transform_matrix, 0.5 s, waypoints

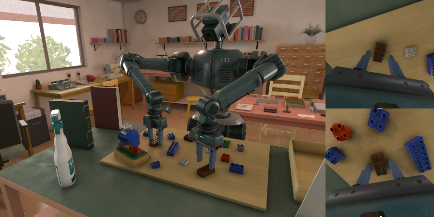R 443 -177 34, 1 0 -100, 22 98 0, 50. L 572 102 61, 0 0 -100, -48 -88 0, 50. Base. Camera 1236 281 474, -85 -44 -29, -46 89 -3
right matrix: -0.976 0.218 0.009 0.443 0.218 0.976 -0.003 -0.177 -0.009 -0.001 -1.000 0.034; gripper: 0.050
left matrix: 0.880 -0.476 -0.003 0.572 -0.476 -0.880 -0.003 0.102 -0.001 0.004 -1.000 0.061; gripper: 0.050
base: 0.000 0.000 0.000

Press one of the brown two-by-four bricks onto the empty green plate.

right matrix: -0.976 0.218 0.009 0.443 0.218 0.976 -0.002 -0.177 -0.009 0.000 -1.000 0.034; gripper: 0.005
